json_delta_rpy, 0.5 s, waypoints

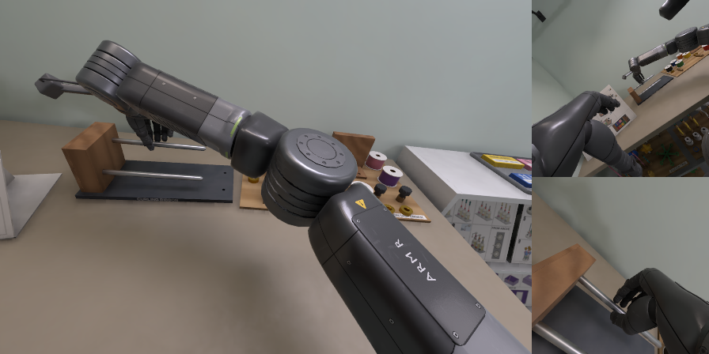R 770 -5 896, 16 -8 -98, 96 -21 17, 13, tips 14 32 124, 21 61 125, 4 60 125, -12 58 122, -28 57 109. L 200 331 1066, 45 -21 -87, -79 37 -50, 96, tips 15 12 123, 21 -106 124, 4 -106 125, -13 -107 122, -28 -104 102. Base. Head -24 20. Camera 240 -36 1172, 71 -39 -59, -39 -91 13

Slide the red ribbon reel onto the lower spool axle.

{"right": {"position": {"x": -13.5, "y": 3.6, "z": 59.7}, "grip": 0.31, "thumb": {"thumb_x": 0.0, "thumb_y": -8.0, "thumb_z": 0.0}, "index": {"index_x": 0.0, "index_y": 8.1, "index_z": 0.0}, "middle": {"middle_x": 0.0, "middle_y": 9.0, "middle_z": 0.0}, "ring": {"ring_x": 0.0, "ring_y": 10.5, "ring_z": 0.1}, "little": {"little_x": -0.1, "little_y": 15.1, "little_z": 0.1}}, "left": {"position": {"x": 0.2, "y": 0.0, "z": -0.1}, "rotation": {"roll": 0.1, "pitch": 0.0, "yaw": 0.0}}, "base": {"forward": 0.1, "left": 0.0, "turn_left": 0.0}}
